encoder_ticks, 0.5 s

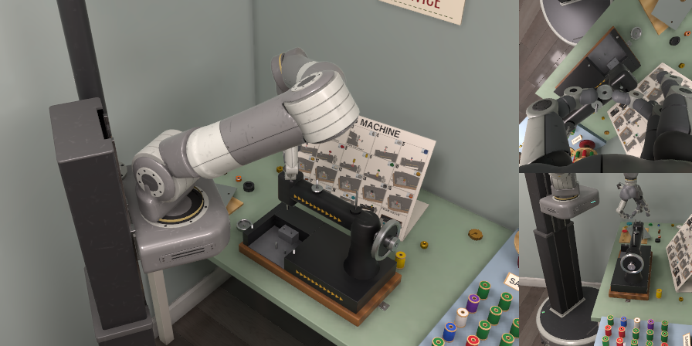R joints 49 56 92 137 -85 79 -15, 376 146 313, -2 1 -100, 27 96 0, 22, tips 0 -25 158, 30 95 176, 0 21 160, -30 94 176. Torso joints 863. Base. Camera -83 -1069 1321, 24 75 -62, 95 -32 -2
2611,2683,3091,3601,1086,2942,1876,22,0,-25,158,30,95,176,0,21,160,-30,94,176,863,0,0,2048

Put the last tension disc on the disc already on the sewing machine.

2634,2691,3032,3544,1053,2933,1940,7,0,-20,156,30,94,176,0,14,157,-30,94,177,863,0,0,2048
